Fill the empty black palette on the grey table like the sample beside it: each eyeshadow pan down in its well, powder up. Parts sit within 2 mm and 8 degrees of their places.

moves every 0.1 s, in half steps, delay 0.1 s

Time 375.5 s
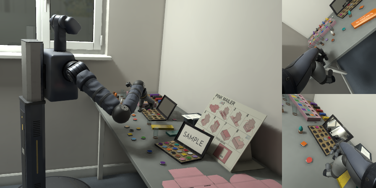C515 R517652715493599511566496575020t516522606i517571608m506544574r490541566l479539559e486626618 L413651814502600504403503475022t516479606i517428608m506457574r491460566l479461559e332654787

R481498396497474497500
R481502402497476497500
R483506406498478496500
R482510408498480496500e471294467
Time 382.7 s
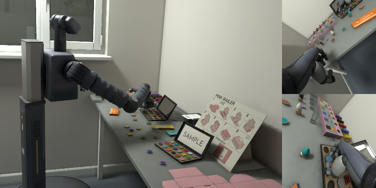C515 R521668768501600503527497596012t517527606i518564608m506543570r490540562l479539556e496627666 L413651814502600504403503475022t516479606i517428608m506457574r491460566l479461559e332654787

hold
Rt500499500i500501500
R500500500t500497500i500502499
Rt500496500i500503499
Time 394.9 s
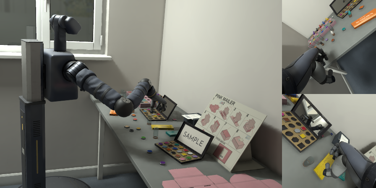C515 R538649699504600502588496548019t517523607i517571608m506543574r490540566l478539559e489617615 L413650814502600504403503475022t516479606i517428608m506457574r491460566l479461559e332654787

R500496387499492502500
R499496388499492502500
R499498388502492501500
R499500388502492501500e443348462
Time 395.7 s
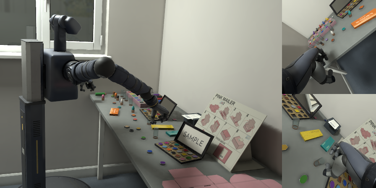C515 R536649651503600502581497558019t517523607i517571608m506543574r490540566l478539559e466564589 L413651814502600504403503475022t516479606i517428608m506457574r491460566l479461559e332654787

R499510394500494500500
R498512392500492500500
R496514391500490500500
R496514388499488502500
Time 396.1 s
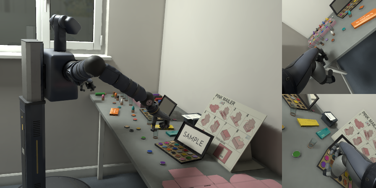C515 R536651628503600502579496561019t517523607i517571608m506543574r490540566l478539559e456562584 L413650814502600504403503475022t516479606i517428608m506457574r491460566l479461559e332654787

R497512390499484502500
R500510392500482500500
R505510390500480500500
R507508387499476502500
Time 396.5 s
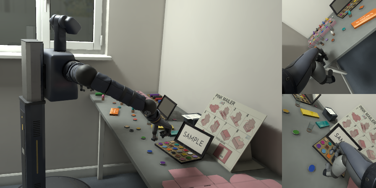C515 R536653604503600503572496570019t517523607i517571608m506543574r490540566l478539559e448572579 L413650814502600504403503475022t516479606i517428608m506457574r491460566l479461559e332654787

R510512390497474500500
R512522400498472499500
R513534414500472500500e569548525
R511546444499480502500e563544528 Le502500504
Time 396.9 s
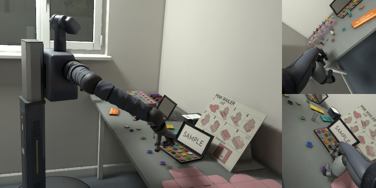C515 R537657582502600504557496582019t517523607i517571608m506543574r490540566l478539559e454581580 L413650814502600504403503475022t516479606i517428608m506457574r491460566l479461559e332654787

R507552474497490500500
R502540491
R500522494
R500508497
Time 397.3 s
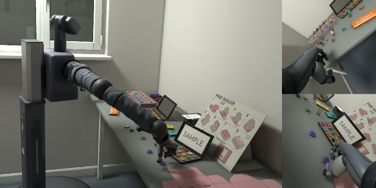C515 R539666577502600503550496586019t517523607i517571608m506543574r490540566l478539559e465588585 L413650814502600504403503475022t516479606i517428608m506457574r491460566l479461559e332654787

hold
hold
hold
hold
R500514500t500505500i500495500
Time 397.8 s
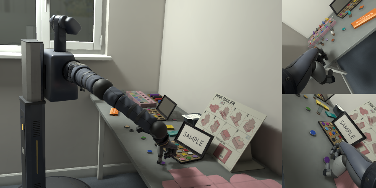C515 R539667577502600503551497586019t517523607i517571608m506543574r490540566l478539559e466588585 L413650814502600504403503475022t516479606i517428608m506457574r491460566l479461559e332654787

R500526500
R503524500i501495500
R501512498t501502500i501495500
R498504499t500498499i500498499
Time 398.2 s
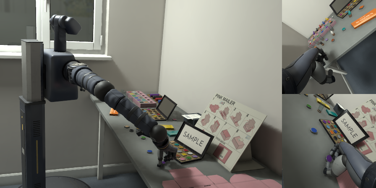C515 R539671577502600503551496586013t517527607i517566608m506543574r490540566l478539559e467591586 L413650814502600504403503475022t516479606i517428608m506457574r491460566l479461559e332654787

Rm500500498r500500499l500500499
Rt500500499r500501498l500500498
Rt500502500i500498500m500500497
Ri500498500r499501498
Rl501500499
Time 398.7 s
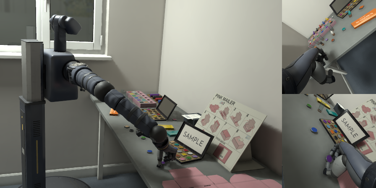C515 R539671576502600503551497586014t517526606i518565608m506543572r491541564l478539558e467591586 L413650814502600504403503475022t516479606i517428608m506457574r491460566l479461559e332654787

Rm500500499
R500494503r500500499
R500482503
R497468513e464504480
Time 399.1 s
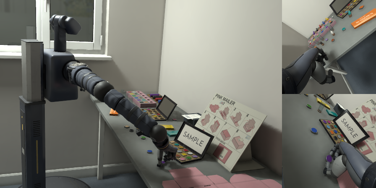C515 R539671577502600503551497586013t517526606i517565608m506543570r490541563l479539557e467591586 L413650814502600504403503475022t516479606i517428608m506457574r491460566l479461559e332654787

R491456532e447508470
R487452558500502500500
R481458584500506500500
R479466604
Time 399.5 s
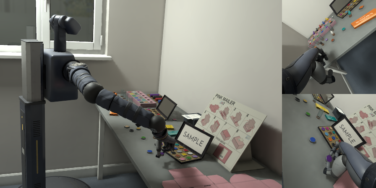C515 R537662586502600503552497586013t517526606i517565608m506543570r490541563l479539557e456592581 L413650814502600504403503475022t516479606i517428608m506457574r491460566l479461559e332654787

R479474611501504498500
R479478614
R479480614502502501500
R480480612
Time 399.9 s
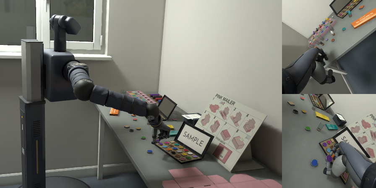C515 R533656609502600502554497584013t517526606i517565608m506543570r490541563l479539557e446588577 L413650814502600504403503475022t516479606i517428608m506457574r491460566l479461559e332654787

R480482612
R483482612
R483484612
R483486612500498500500
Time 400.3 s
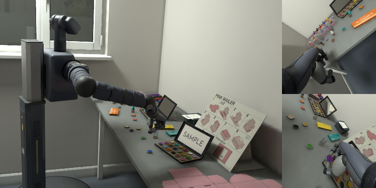C515 R529652633502600502554497584013t517526606i517565608m506543570r490541563l479539557e447584578 L413650814502600504403503475022t516479606i517428608m506457574r491460566l479461559e332654787

R484486613
R486486615503498500500
R487488613503498500500
R486492612
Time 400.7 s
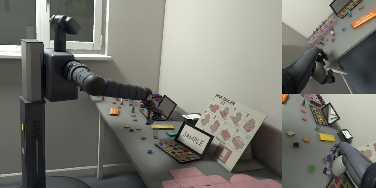C515 R526649657502600503553496585013t517526606i517565608m506543570r490541563l479539557e456583581 L413650814502600504403503475022t516479606i517428608m506457574r491460566l479461559e332654787

R487494613
R489496614
R490498613500500500500
R490500613e578518562
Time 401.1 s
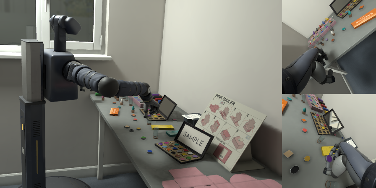C515 R523648682502600503552496585013t517526606i517565608m506543570r490541563l479539557e471586589 L413650814502600504403503475022t516479606i517428608m506457574r491460566l479461559e332654787

R490502613e579514573
R490504613e574514580
R492506614e570514587
R492508614
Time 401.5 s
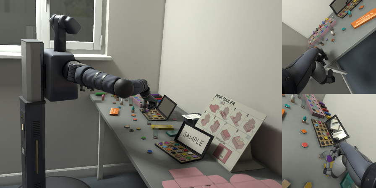C515 R522649706502600503552497585013t517526606i517565608m506543570r490541563l479539557e488590604 L413651814502600504403503475022t516479606i517428608m506457574r491460566l479461559e331654787

R493508613
R491510611
R493512613
R493512613
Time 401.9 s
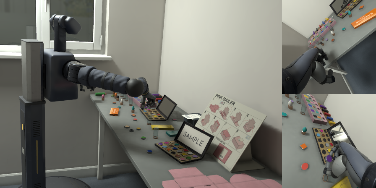C515 R520651730502600503552497585013t517526606i517565608m506543570r490541563l479539557e501593625 L413650814502600504403503475022t516479606i517428608m506457574r491460566l479461559e331654787

R493512613e524514610
R493514613501498498500e515512611
R496514612e507514612
R497520611e498518609
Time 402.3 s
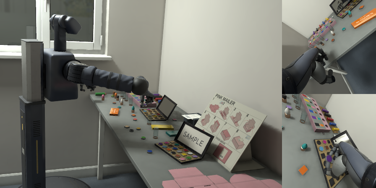C515 R519654755502600503552497585013t517526606i517565608m506543570r490541563l479539557e506597649 L413650814502600505403503475022t516479606i517428608m506457574r491460566l479461559e331653787

R497526608500498500500e491514608
R497536587
R497546556501498498500
R500544524
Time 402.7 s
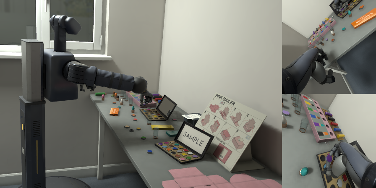C515 R519660776501600502551497586013t517526606i517565608m506543570r490541563l479539557e505600672 L413651815502600504403503475022t516479606i517428608m506457574r491460566l479461559e331654787

R503530505
R501516498
hold
hold
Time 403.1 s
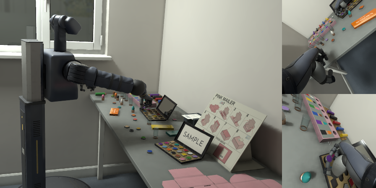C515 R518666777502600503551497586013t517526606i517565608m506543570r490541563l479539557e503604675 L413650814502600504403503475022t516479606i517428608m506457574r491460566l479461559e332654787

hold
hold
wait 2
R503504500
R503508500
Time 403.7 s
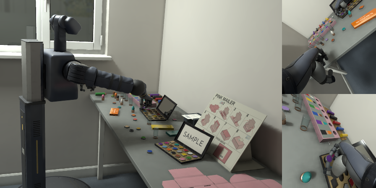C515 R519666777502600503551496586013t517526606i517565608m506543570r490541563l479539557e503604675 L413651814502600504403503475022t516479606i517428608m506457574r491460566l479461559e332654787

R501510498
R501508498
hold
hold
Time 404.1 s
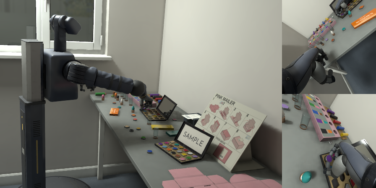C515 R519668777502600503551496586013t517526606i517565608m506543570r490541563l479539557e503605675 L413651814502600504403503475022t516479606i517428608m506457574r491460566l479461559e332654787

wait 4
R498498499
hold
hold
R500502500
hold
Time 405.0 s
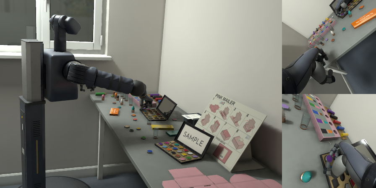C515 R519668777502600503551496586013t517526606i517565608m506543570r490541563l479539557e503605675 L413650814502600504403503475022t516479606i517428608m506457574r491460566l479461559e332654787

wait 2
Ri500499499
Ri500499500
Rt500498500i500502500
Rt500497500i500503500
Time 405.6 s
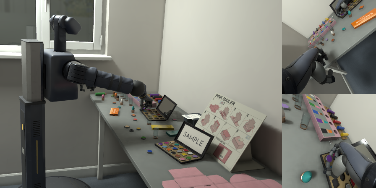C515 R519668777502600503551496586013t517526606i517565608m506543570r490541563l479539557e503605675 L413650814502600504403503475022t516479606i517428608m506457574r491460566l479461559e332654787

Rt499495501i499504500
Rt499497500i499505500m500500501r500500501
Rt500499500m500500502r500500502l500500502
Rm500500503
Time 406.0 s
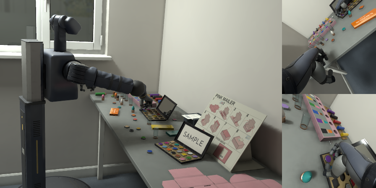C515 R519668777502600503551496586020t516522607i517570608m506543571r490541563l479539557e503605675 L413650814502600504403503475022t516479606i517428608m506457574r491460566l479461559e332654787

R500498500r500500502
R500496500m500500502l500500501
R500490500r500499501
R500484500l500500501
R495478493
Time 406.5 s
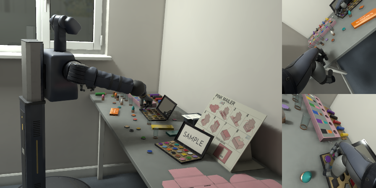C515 R519667777502600503551496586020t517522607i517572608m506543574r490541565l478539559e503605675 L413651814502600504403503475022t516479606i517428608m506457574r491460566l479461559e332654787

R489470482500504500500
R480472465500512500500
R469486441500518500500
R462498428500524500500e507502443
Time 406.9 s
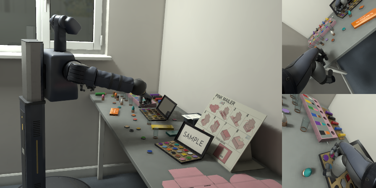C515 R517662773502600503554496584020t517522607i517572608m506543574r490540566l478539559e505603671 L413651815502600504403503475022t516479606i517428608m506457574r491460566l479461559e332654787

R460500424500528500500e506500441
R459498422499526502500e503500447
R459498422499524502500e501502450
R464508435499520502500
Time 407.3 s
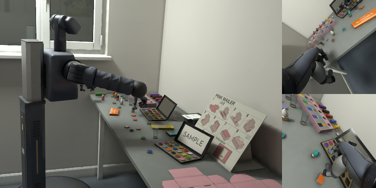C515 R508661757503600503569496573020t517522607i517572608m506543574r490540566l478539559e506603659 L413651814502600504403503475022t516479606i517428608m506457574r491460566l479461559e331654787

R474524451499514502500
R485534471499510502500
R494528489
R498516499
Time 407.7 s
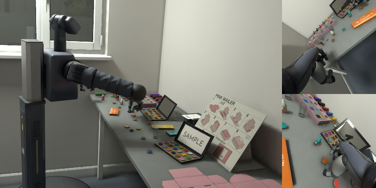C515 R502665747502600503577496564020t517522607i517572608m506543574r490540566l478539559e505606652 L413650814502600504403503475022t516479606i517428608m506457574r491460566l479461559e331654787

R500506500
hold
R500500500
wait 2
R499514502t501505500i501494500
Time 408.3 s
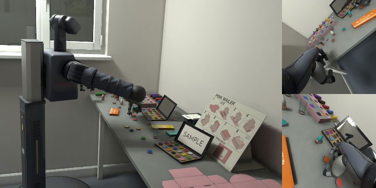C515 R502667746502600502577497564020t517522607i517572608m506543574r490540566l478539559e504607652 L413650814502600504403503475022t516479606i517428608m506457574r491460566l479461559e331654787

R497526500
R497522500i501494500
R499510502t500502500i501494500
R500504500i501494500
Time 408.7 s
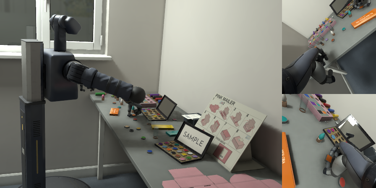C515 R502671746502600502577497564013t518527607i518566608m506543574r490540566l478539559e504610652 L413651814502600504403503475022t516479606i517428608m506457574r491460566l479461559e331654787

Ri500499499
Rt500499499i500499498m500500499r500500499l501500499
Ri500499499m500500498r500501498l501500498
Rt500501500i500497500m500500497
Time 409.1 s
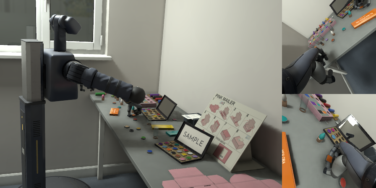C515 R502671747502600503577497564012t517527606i518564608m506543574r490540566l478539559e504610652 L413650814502600504403503475022t516479606i517428608m506457574r491460566l479461559e331654787

R500500500i500497500r500501498l500500498
R500498500
R500490500
R502478501
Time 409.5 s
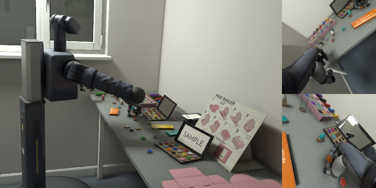C515 R502671746502600502577497564011t518527606i518563608m506543571r490541563l479539557e504610652 L413650814502600504403503475022t516479606i517428608m506457574r491460566l479461559e331654787

R510468506500508500500
R521466513498518499500
R531472522498524499500e504488535
R542480528500528500500e503488539
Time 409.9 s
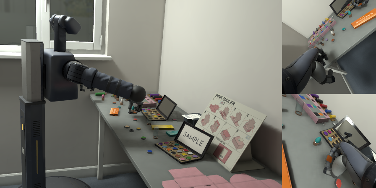C515 R504666748503600502581497559011t518527607i518563608m506543571r490541563l479539557e504608654 L413650814502600504403503475022t516479606i517428608m506457574r491460566l479461559e331654787

R552484532500530500500e501492545
R558486531501530498500e499494544
R557486528501530498500
R552492526500528500500
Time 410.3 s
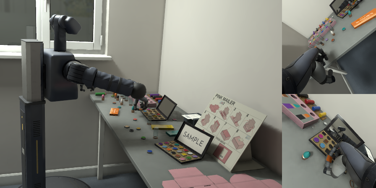C515 R514662754503600501591497540011t518527607i518563608m506543571r490541563l479539557e505606663 L413651814502600504403503475022t516479606i517428608m506457574r491460566l479461559e331654787

R538510520500522500500
R524526512498516499500
R512528505
R504520501501502498500
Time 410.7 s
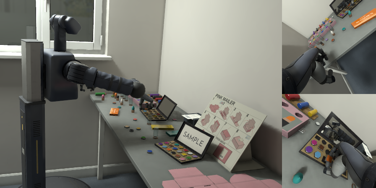C515 R523664758503600500597497524011t518527607i518563608m506543571r490541563l479539557e503607671 L413651815502600504403503475022t516479606i517428608m506457574r491460566l479461559e331654787

R500510500
hold
hold
hold
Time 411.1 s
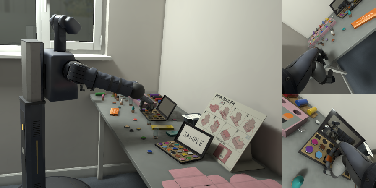C515 R524666758504600501597496523011t518527607i518563608m506543571r490541563l479539557e503609671 L413650814502600504403503475022t516479606i517428608m506457574r491460566l479461559e331654787

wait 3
R500508500
R500514500500498500500
R498512499
hold
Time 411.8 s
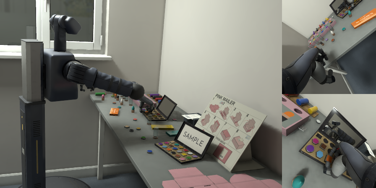C515 R523668759504600501597496524011t518527607i518563608m506543571r490541563l479539557e503609671 L413651814502600504403503475022t516479606i517428608m506457574r491460566l479461559e331654787

hold
hold
Ri500499500
Rt500501500i500499500
Rt500498500i500501500
